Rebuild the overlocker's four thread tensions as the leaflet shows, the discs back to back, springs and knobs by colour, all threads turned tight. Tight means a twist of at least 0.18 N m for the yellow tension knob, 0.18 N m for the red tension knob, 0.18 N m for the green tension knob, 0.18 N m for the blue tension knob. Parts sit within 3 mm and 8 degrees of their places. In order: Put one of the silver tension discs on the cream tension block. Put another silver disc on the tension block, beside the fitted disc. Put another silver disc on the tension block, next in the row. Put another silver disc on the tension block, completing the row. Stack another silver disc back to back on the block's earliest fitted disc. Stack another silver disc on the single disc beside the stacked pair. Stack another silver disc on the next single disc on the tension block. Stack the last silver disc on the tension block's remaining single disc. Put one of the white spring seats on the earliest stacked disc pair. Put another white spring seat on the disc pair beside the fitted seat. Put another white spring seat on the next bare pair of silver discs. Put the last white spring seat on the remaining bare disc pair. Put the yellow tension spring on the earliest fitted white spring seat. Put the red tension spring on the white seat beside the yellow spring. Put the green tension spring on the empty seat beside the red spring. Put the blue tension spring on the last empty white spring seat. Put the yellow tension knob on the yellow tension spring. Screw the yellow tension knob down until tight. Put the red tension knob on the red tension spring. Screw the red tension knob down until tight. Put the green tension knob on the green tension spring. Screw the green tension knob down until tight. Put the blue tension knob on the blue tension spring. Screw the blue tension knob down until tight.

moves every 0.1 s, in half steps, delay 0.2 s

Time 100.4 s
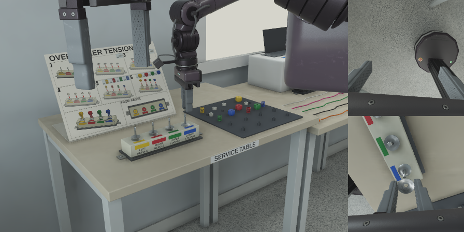C520 R505590514501600500472500596026e567495543 L480524358500600500544500590110e543448316

hold
hold
hold
hold
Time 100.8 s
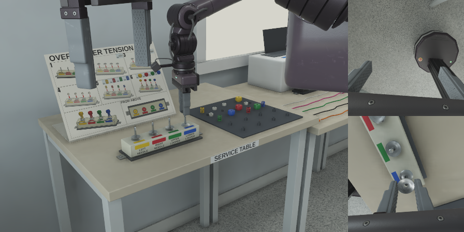C520 R504592513500600500472500596026e566496542 L480524358500600500544500590110e543448316

hold
R505498503
hold
hold
hold
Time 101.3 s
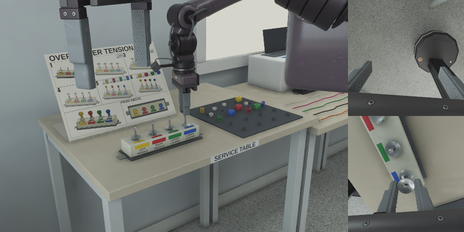C520 R504592513500600500472500596026e566496542 L480524358500600500544500590110e543448316

R502500499
R502502499
R502504499
R502506501
R504510501
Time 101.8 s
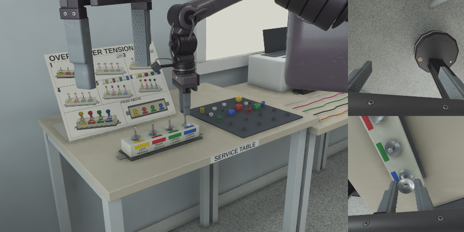C520 R504592513500600500472500596026e566496542 L480524358500600500544500590110e543448316

R504510499
R502510499
R502508501
R502506501
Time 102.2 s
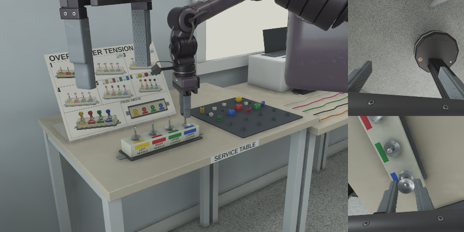C520 R504595513500600500472500596026e566497542 L480524358500600500544500590110e543448316

R502504499
hold
hold
hold
